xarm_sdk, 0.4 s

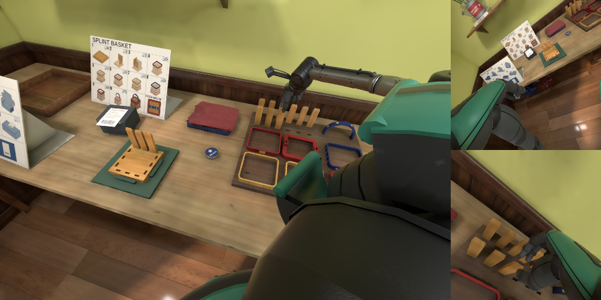R 376 -697 134, 0 0 -100, 50 -86 0, 20, tips 15 29 124, 24 64 125, 6 64 125, -10 40 66, -21 39 60. L 361 457 487, 0 1 -100, -66 75 1, 96, tips 15 12 123, 21 -106 124, 4 -106 125, -13 -107 122, -28 -104 102. Base. Head -44 45. Camera 85 -57 566, 47 -49 -73, -69 -72 4
right.set_servo_cartesian([376.5, -696.9, 133.5, 180.0, 0.2, 30.3])
right.set_gripper_position(179)
right.move_thumb(14.7, 29.1, 124.3)
right.move_index(23.5, 64.3, 125.2)
right.move_middle(6.4, 64.3, 125.1)
right.move_ring(-9.9, 40.4, 66.1)
right.move_little(-21.4, 38.8, 59.7)
left.set_servo_cartesian([360.8, 456.6, 487.4, 179.5, 0.3, -138.9])
left.set_gripper_position(850)
left.move_thumb(15.0, 12.0, 123.1)
left.move_index(21.1, -105.7, 124.2)
left.move_middle(4.0, -106.2, 125.3)
left.move_ring(-12.5, -106.9, 121.5)
left.move_little(-28.1, -104.4, 102.2)
base.move(0.0, 0.0, 0.0)
head.move(-43.8, 44.6)

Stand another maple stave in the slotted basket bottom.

right.set_servo_cartesian([376.3, -696.3, 103.8, 180.0, 0.3, 30.7])
right.set_gripper_position(176)
right.move_thumb(14.8, 29.0, 124.3)
right.move_index(23.5, 64.0, 125.2)
right.move_middle(6.4, 64.4, 125.0)
right.move_ring(-10.0, 40.6, 65.9)
right.move_little(-21.0, 39.3, 59.4)
left.set_servo_cartesian([361.1, 456.6, 487.2, 179.5, 0.3, -138.9])
